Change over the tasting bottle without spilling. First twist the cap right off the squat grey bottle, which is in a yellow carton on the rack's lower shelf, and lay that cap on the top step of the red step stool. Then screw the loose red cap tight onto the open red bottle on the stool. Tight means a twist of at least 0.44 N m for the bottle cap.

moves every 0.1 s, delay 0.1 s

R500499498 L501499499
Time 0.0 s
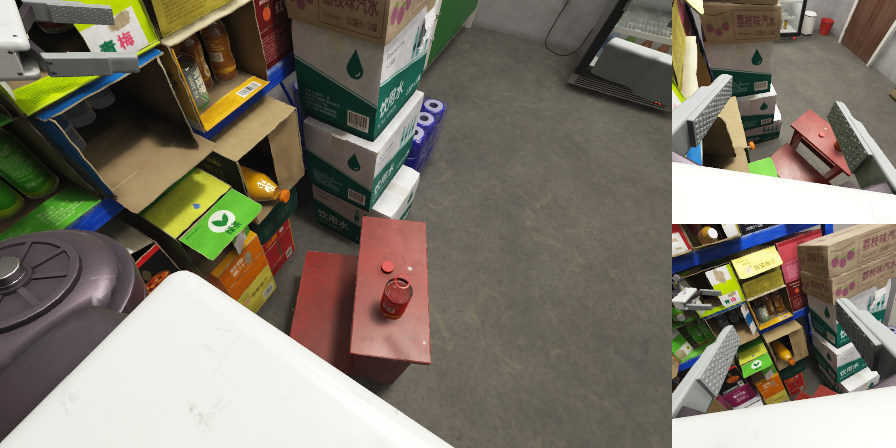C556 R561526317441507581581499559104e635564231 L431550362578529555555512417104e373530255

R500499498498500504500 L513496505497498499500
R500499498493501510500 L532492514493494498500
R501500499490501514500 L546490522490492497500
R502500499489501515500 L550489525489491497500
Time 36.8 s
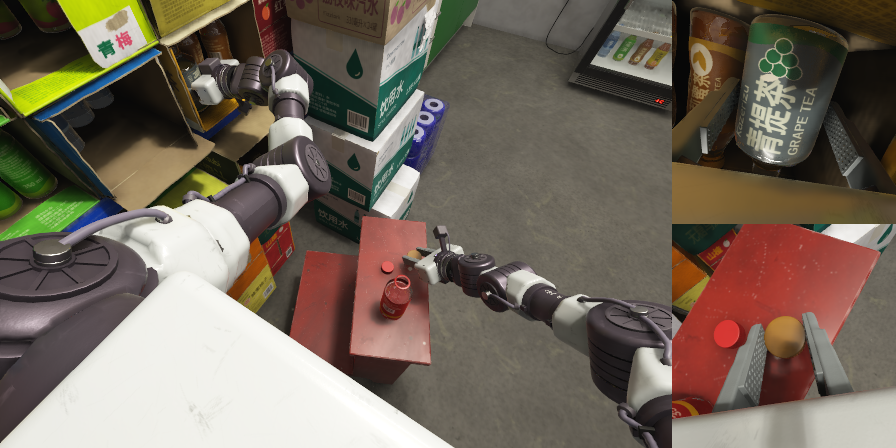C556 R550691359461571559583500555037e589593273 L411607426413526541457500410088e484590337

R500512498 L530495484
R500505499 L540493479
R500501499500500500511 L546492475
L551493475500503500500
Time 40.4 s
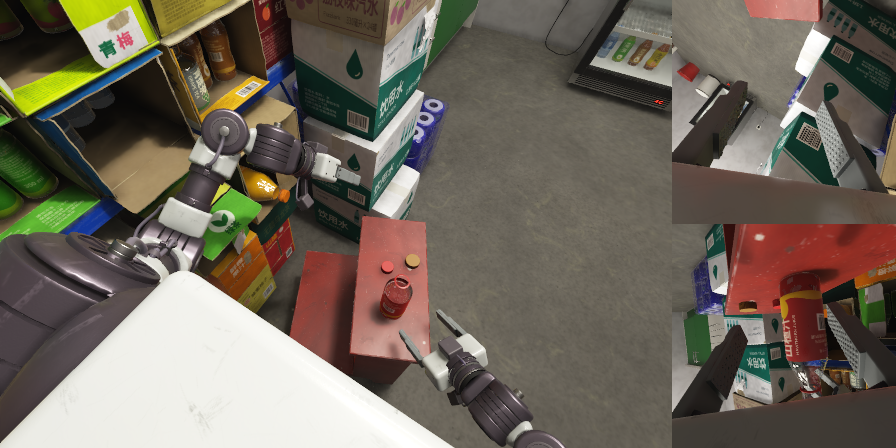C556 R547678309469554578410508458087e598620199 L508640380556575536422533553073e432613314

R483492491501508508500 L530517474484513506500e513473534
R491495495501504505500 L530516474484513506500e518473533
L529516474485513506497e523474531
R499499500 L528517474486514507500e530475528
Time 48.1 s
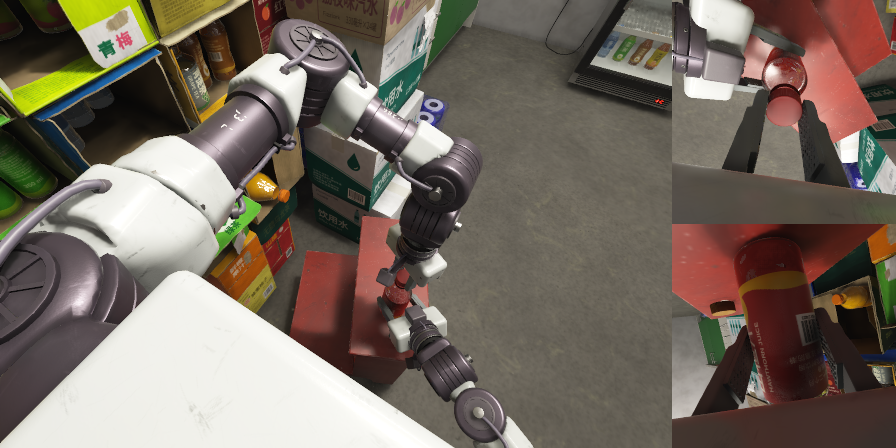C556 R535680327471550582406500467058e581628213 L536653322500600500450500587031e490555347

L500501499500553500500
L500501499500555500500e505489499
L499501499500556500500
L500501499500555500500
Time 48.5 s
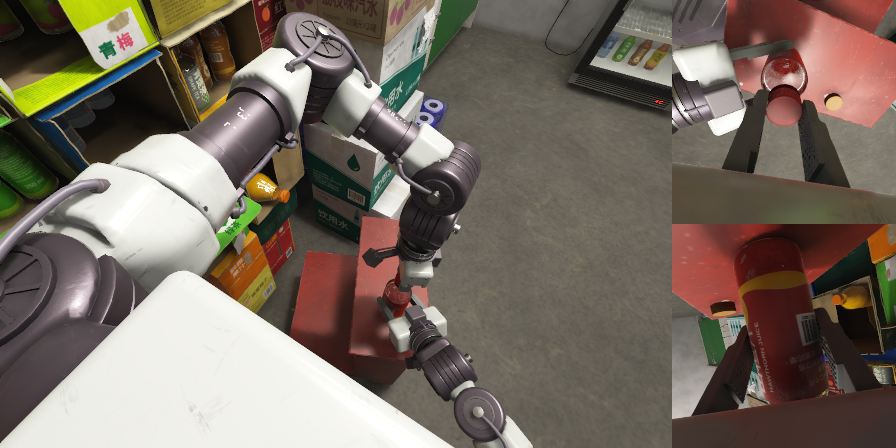C556 R535681327472550582406500467058e581629213 L536655323500600500514500599031e492552347

L500501499500555500500
L500501499500555500500e505491498
Re501500501 L500501499500556499500
L500501499500556499500
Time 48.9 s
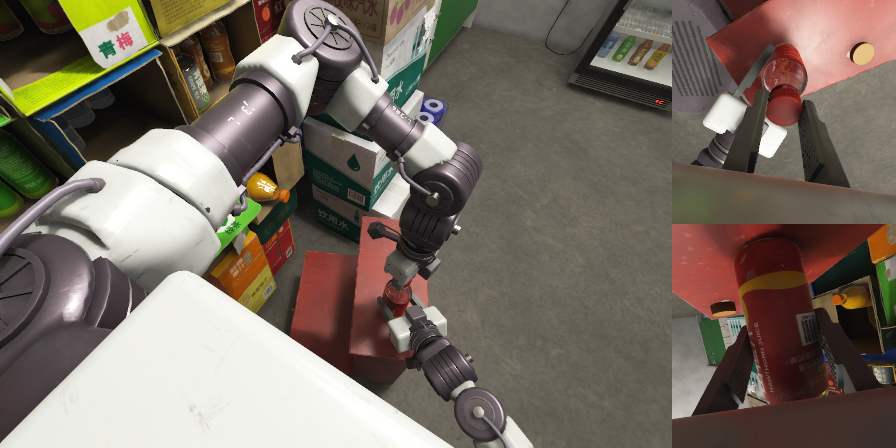C556 R535681327472550582406500467058e582629213 L536655323500600500572500569031e494548346

L500501500500556500500
L500501500500555500500
L500501500500555499500e500500500
L500501499500556499500
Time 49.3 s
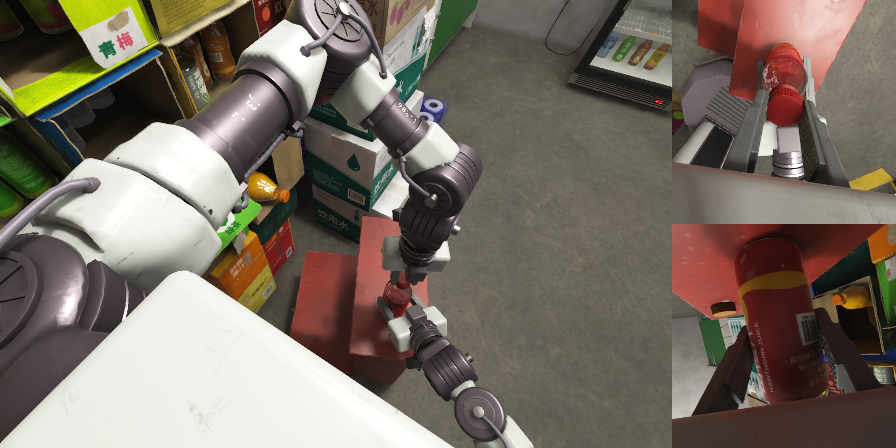C556 R535681327472551581405499467058e582628213 L536655323499600500600501498031e496544345

L500501499500556499500e499503501
L500501499500555500500
L500501499500555500500e501501500
L501501499499556500500e498505502
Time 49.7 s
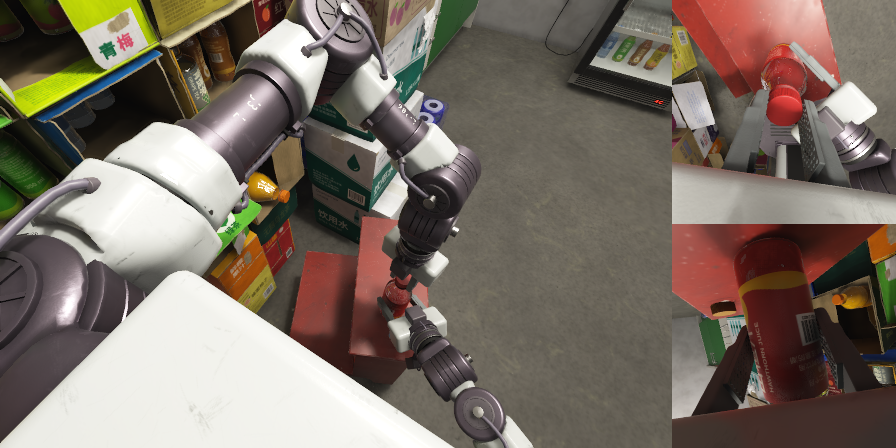C556 R535681327471550582406499467058e582628213 L536656323500600500564501423031e497544345

L500501499499556500500
L500501499499555499500e498503501
L500501499500556499500e499502501
L500501499500555500500
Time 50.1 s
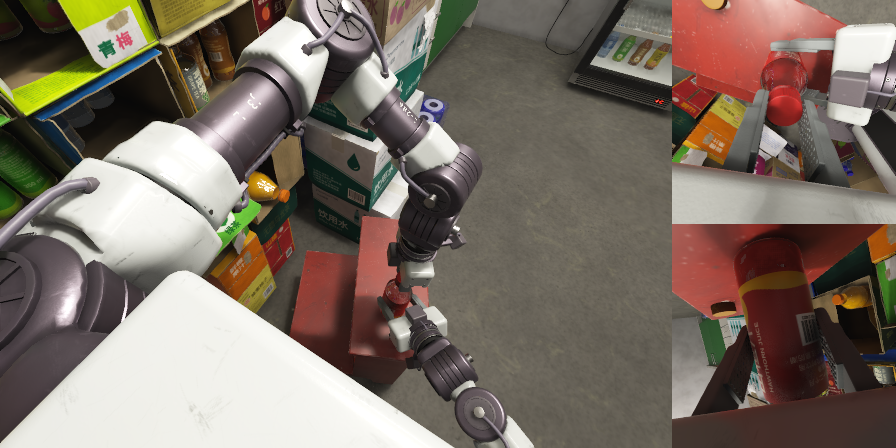C556 R535681327471550581405499467058e582628213 L536655323500600500491500400031e496544345

L500501499499555500500e499503501
L500501499499555500500
L500501499500556500500e501502500
L500501498500556500500e500504501
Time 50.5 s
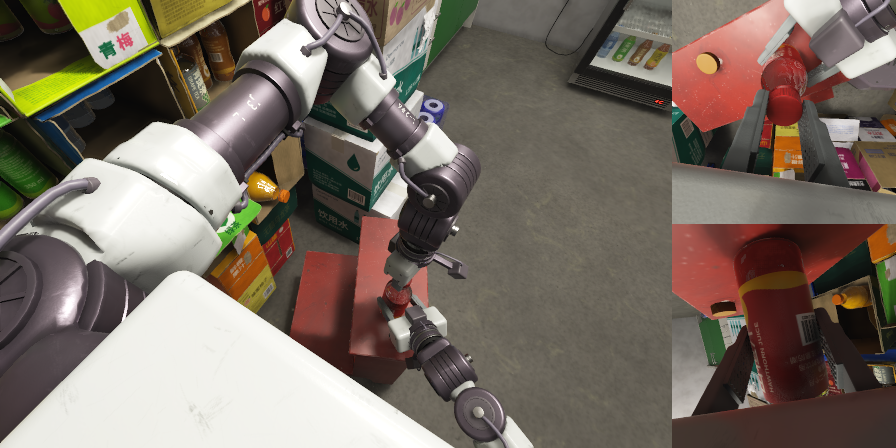C556 R535681327471550582405499467058e582629213 L536655323500600500431500427031e496544346

L500501498500556500500
L500501499499552500500
L500501499499534500500
L500500499500514500500
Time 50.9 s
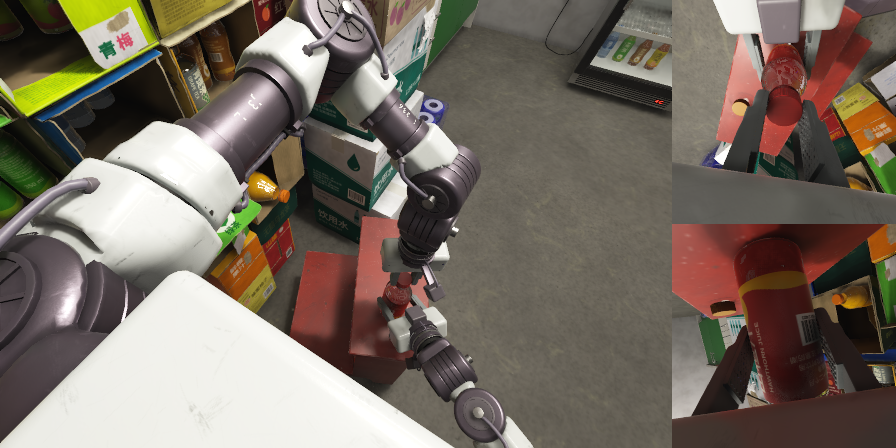C556 R535681327471550582406500467058e582628213 L536655323500600500400500497031e497543345

hold
hold
hold
L500500499500499500521
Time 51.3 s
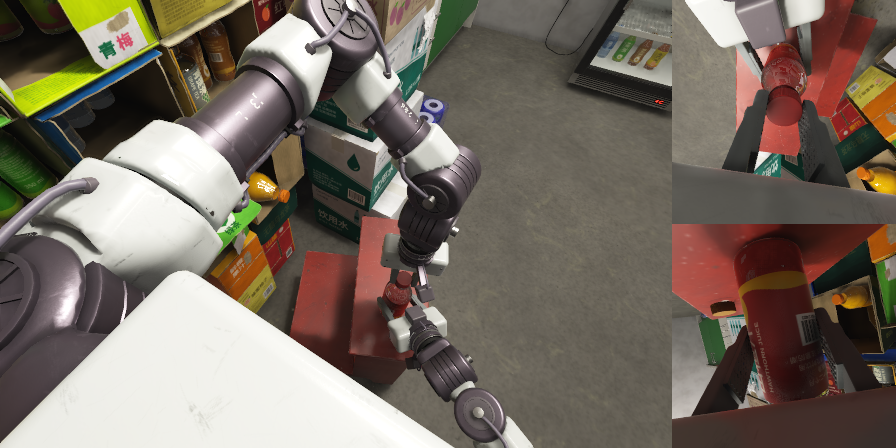C556 R535681327471550582406500467058e582628213 L536655323500600500402500518031e497543345

hold
hold
L499500499
hold
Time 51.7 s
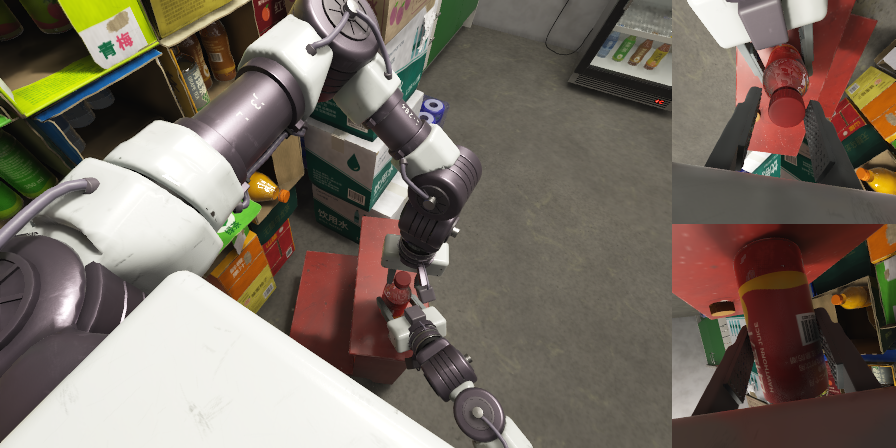C556 R534681327471550582406500467058e581628213 L536656322500600500402500517045e498543345

hold
L499499499500488500500
L499499499500467500500
L500499499500449500500
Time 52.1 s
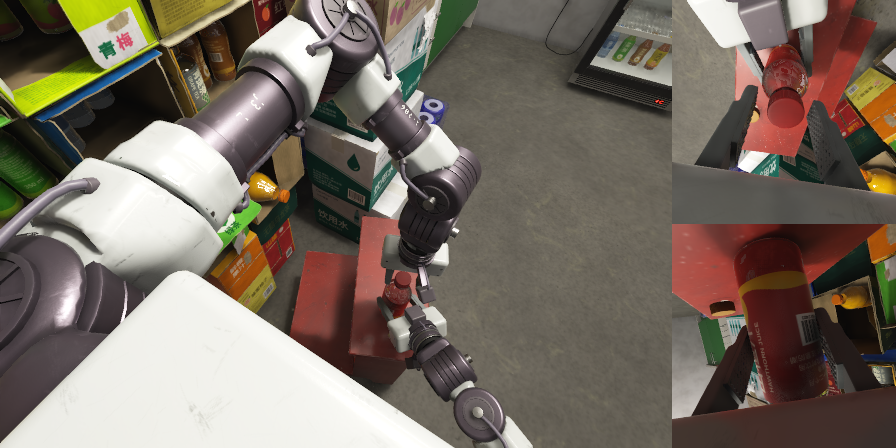C556 R534681327471550582406500467058e581628213 L536656322500600500401500516052e497543345

L499499500500442500500
L500498500500442500500
L499499500500442500500
L500499499501442500500
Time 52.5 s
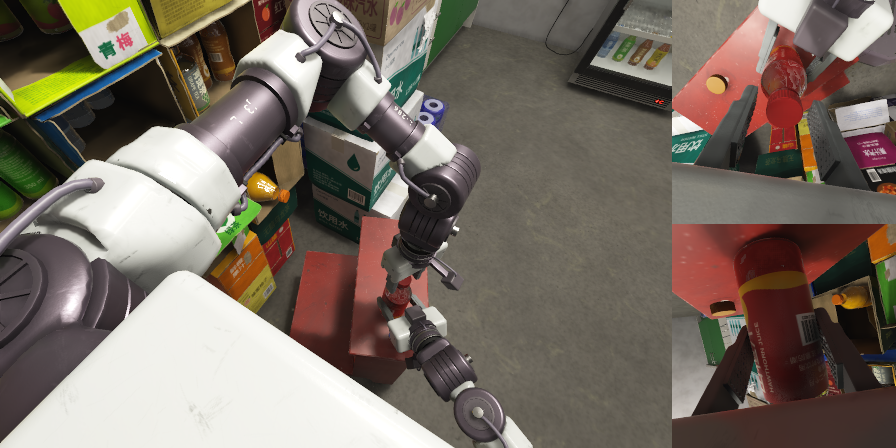C556 R535681327471550582406500467058e582628213 L536656322500600500419499442052e494548346

L499500499501442500500
L500499499500442500500e496509501
L499499499500442500500
L500499500500442500500
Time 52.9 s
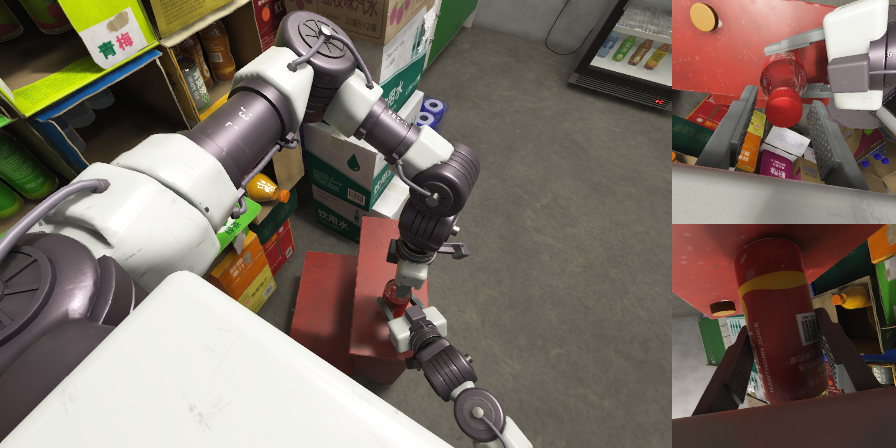C556 R535681327471550582406500467058e582628213 L536655322500600500486500401052e492552347

L499499499500442500500
L499499499500442500500
L500499499501441500500e498507500
L500499499501454500500
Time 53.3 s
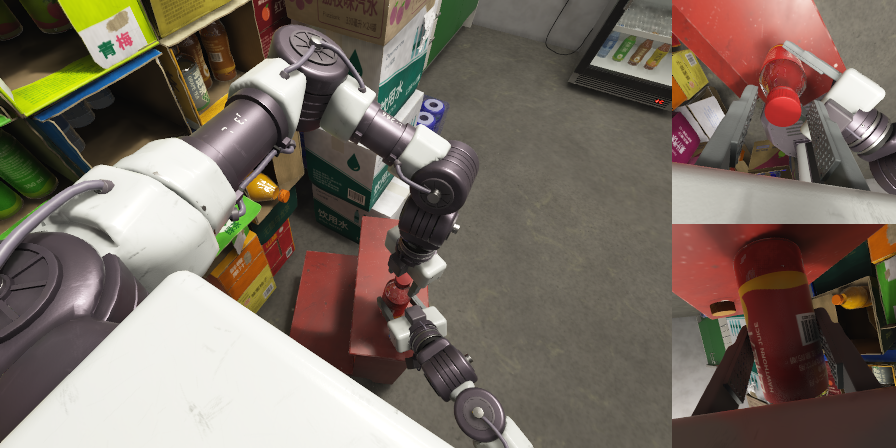C556 R535681327471550582406500467058e582628213 L536655322500600499554499416052e490556347

L500499499500475500500
hold
hold
L500499499500501500460
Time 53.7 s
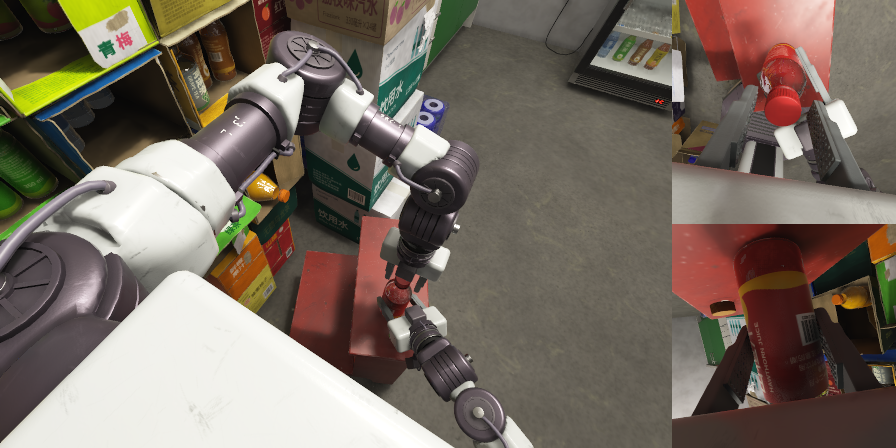C556 R535681327471550582406500467058e582628213 L536655322500600500589500455052e489557347

L499499499500501500460
L499499500500500500460
L499499500501500500460
L500499499501500500462
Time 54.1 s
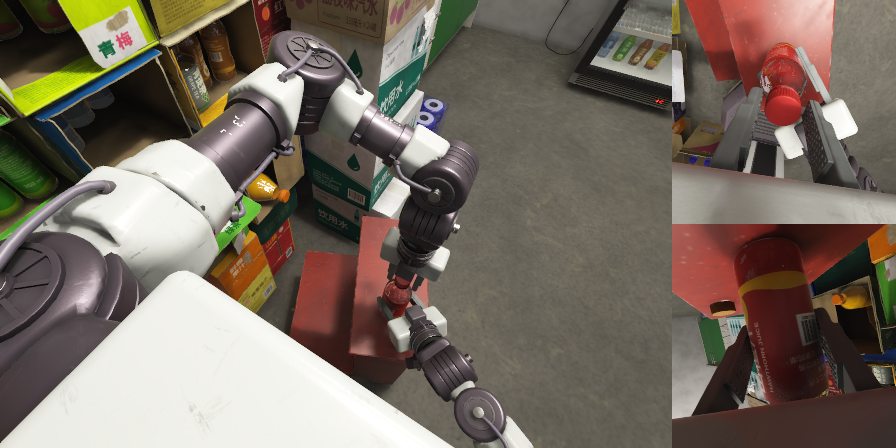C556 R535681327471550582406500467058e582628213 L536655322500600500589500454038e489557347

hold
L500499499
hold
hold
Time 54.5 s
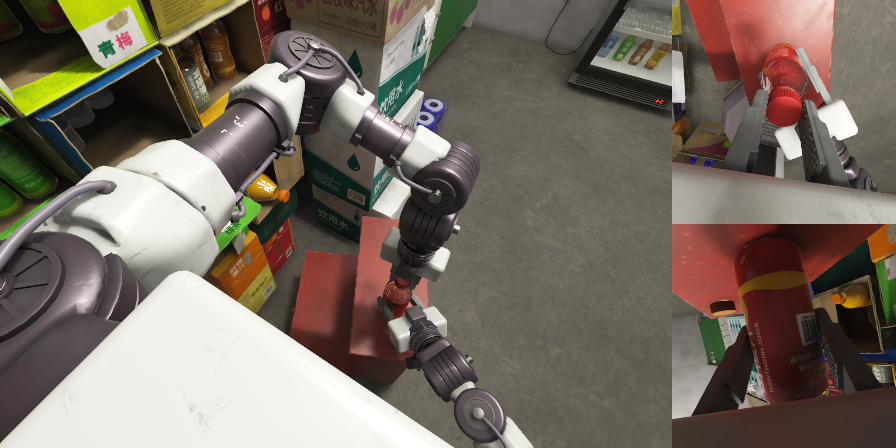C556 R535680327471550582406500467058e582628213 L536655322500600500589500454032e490557347

hold
L500499499500512500500
L500499499500534500500
L500500499500551500500
